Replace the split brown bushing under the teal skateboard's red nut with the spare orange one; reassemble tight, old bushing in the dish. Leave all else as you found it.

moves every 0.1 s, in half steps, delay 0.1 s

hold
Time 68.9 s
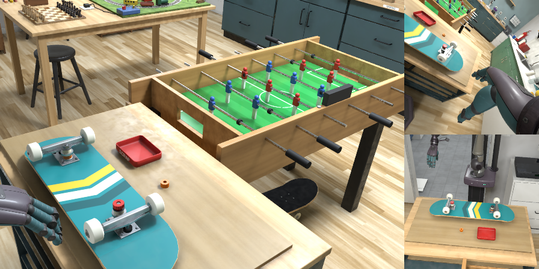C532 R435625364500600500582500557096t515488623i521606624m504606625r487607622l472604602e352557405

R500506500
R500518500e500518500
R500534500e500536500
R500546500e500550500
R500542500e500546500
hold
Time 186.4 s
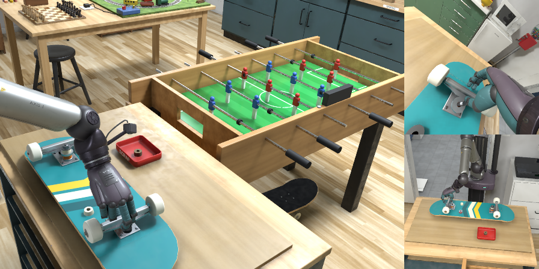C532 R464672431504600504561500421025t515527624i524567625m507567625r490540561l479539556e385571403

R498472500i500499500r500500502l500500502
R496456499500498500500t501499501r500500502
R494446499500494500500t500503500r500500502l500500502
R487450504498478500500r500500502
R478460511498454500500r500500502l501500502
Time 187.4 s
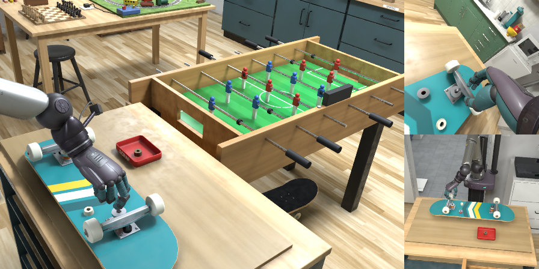C532 R456661436501600503595499470024t515527624i524566625m507567625r490540566l479539560e361565403

R464500522498414498500
R468502519498424498500
R473502518498430498500
R473504516498434498500
R473506516498436500500
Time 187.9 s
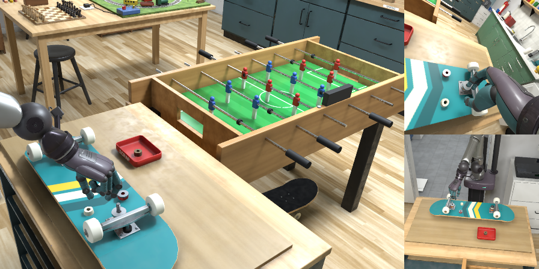C532 R449662441501600502598499522024t515527624i524566625m507567625r490540566l479539560e352565405

R473510518498436500500
R473512518500434500500
R472518522500430500500
R470526521500424500500
R470532521500428500500
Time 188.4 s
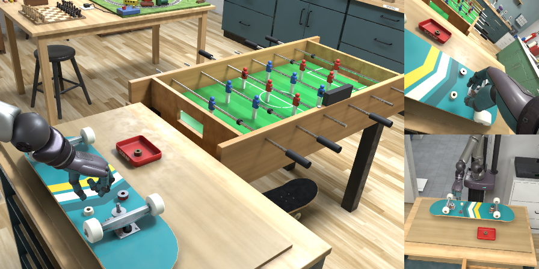C532 R444665444500600500578500562024t515527624i524566625m507567625r490540566l479539560e354565404

R477536516500444500500e550504470
R484532510502466500500
R491520505502482500500
R496510501
hold
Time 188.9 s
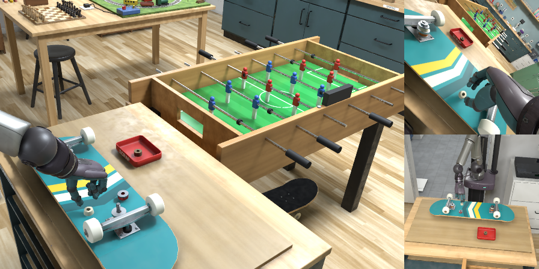C532 R441670446500600501560500580024t515527624i524566625m507567625r490540566l479539560e361565400

hold
hold
hold
hold
R500500498
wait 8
R500514500t500496500i500504500m500503500
R502528500498500498500i500505500m500504500
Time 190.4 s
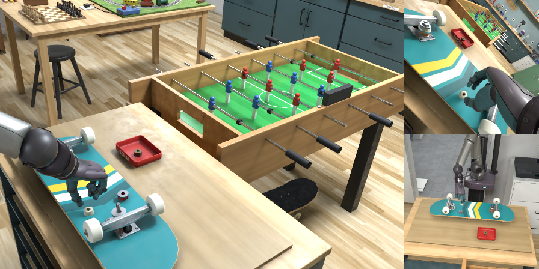C532 R441671446500600501560500580026t515526624i524567625m507567625r490540566l479539560e361566400

R502540500
R502542500
R500536500500500500500
R498528500
hold
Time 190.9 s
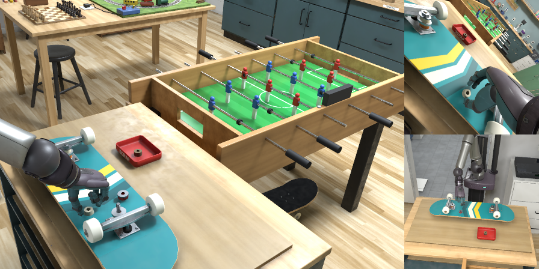C532 R441678447500600500560500580033t515523624i524571625m507571625r490540566l479539560e368567396

hold
hold
hold
Rt500506500i500495500m500495500
hold
Rt500506500i500495500m500495500
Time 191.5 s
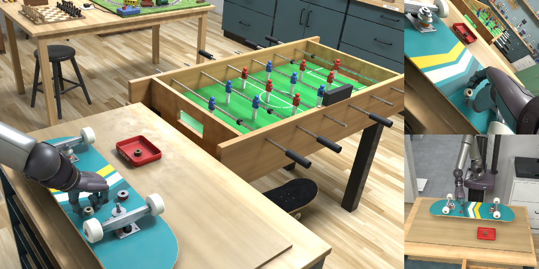C532 R441679447500600500560500580025t515527625i524567625m507567625r490540566l479539560e369567396

Rt500505500i500495500m500495500
Rt500504500i500495500m500495500
Rt500505500i500495500m500495500
Rt500501500i499499500m500499500
Rt501508498i499497499m499497499r500500499l500500499
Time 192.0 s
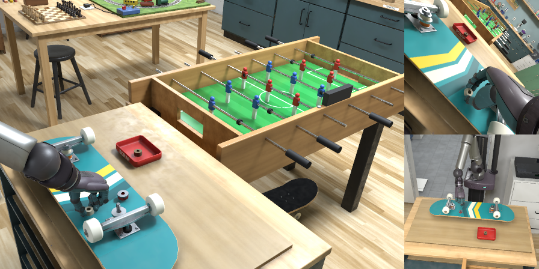C532 R441679447500600500560500580016t515531625i524562626m507562626r490540566l479539560e369567396

Rt502514495i499494498m499494497r500500497l500500497
Rt502518494i499492497m499492496
Rt501516494r500500497l501500497
R500492500t501516494i498490497m500491496r500500497
R500480498r500500497l501501498
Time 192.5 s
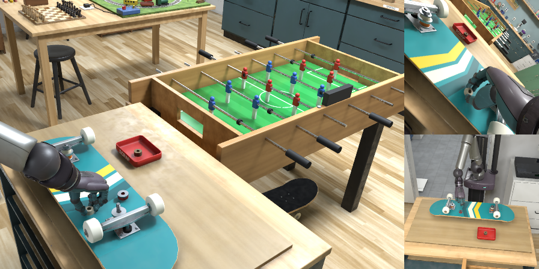C532 R441679447500600500560500580013t515534624i524562625m506561625r490540562l479539556e369567396

R505458497t501516495r500500497l500500498
R511436494
R533416487r500501497l500500498
R556404479
R580414471
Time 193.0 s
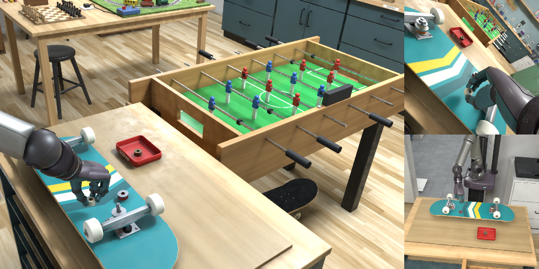C532 R445667445500600500560500580013t515534624i524562625m506561625r491541558l479539553e362566399

R593432465r499501499l500501499
R584458467
R567478473
R539490484r500501499l500501499
R520496491
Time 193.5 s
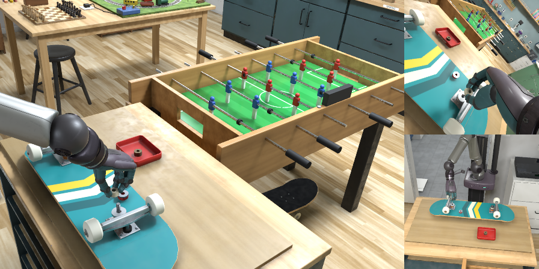C532 R460658440500600500560500580013t515534624i524562625m506561625r490542557l478541551e370567396

hold
hold
hold
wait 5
R498516500500502500500
R498530498500504500500
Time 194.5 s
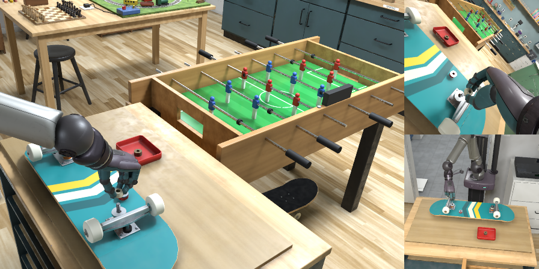C532 R461658440500600500560500580013t515534624i524562625m506561625r490542556l478541551e371568395

R496538497
R498536498
R498530498
R498524500
hold
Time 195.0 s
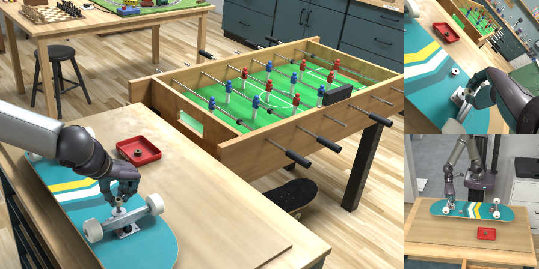C532 R461665439500600500561500579013t515534624i524562625m506561625r490542556l478541551e374568394

hold
hold
hold
hold
R498512500
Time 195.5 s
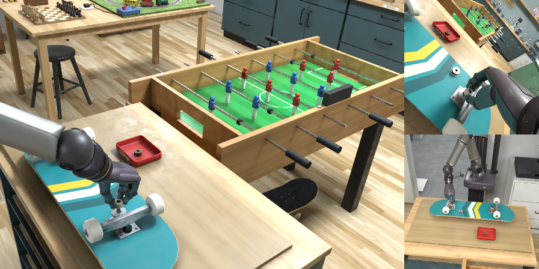C532 R461666439500600500561500579013t514534624i524561625m506561625r490542556l478541551e375569394

R498522500
R498528500
R500526500
R500522500
R500518500
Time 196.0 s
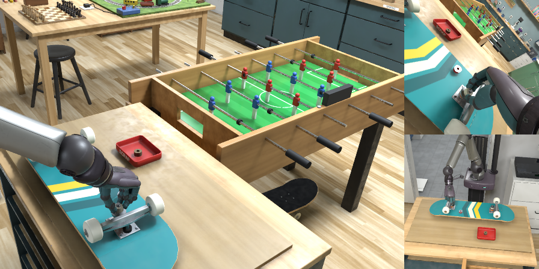C532 R461670439500600500561500579013t514533624i524561625m506561625r490542556l478541551e377569393

hold
R498508500
hold
hold
hold
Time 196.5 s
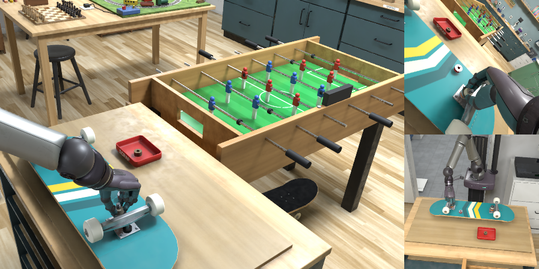C532 R461671439500600500561500579013t514533624i524561625m506561625r490542556l478541551e378570392

Rt500508498i499495499m500496499
Rt500501500i500500501m500499500
Rt500498500i500502500m500502500
Rt500496500i500505500m500505500
Rt501491500i500510500m500510500r500499502l500499501
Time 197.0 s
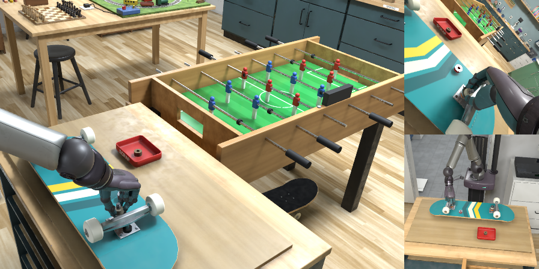C532 R461671440500600500561500579018t514530625i524562625m506563625r490542556l478541551e378570392

Rt501491500i500512500m500509500r500497503l501497503
R500502498t501495499i500512500r500499506l501498505
Rt500499500i500504500m501504501r500499504
Ri500498500m501501501r500500503
Rr500500502l500500502
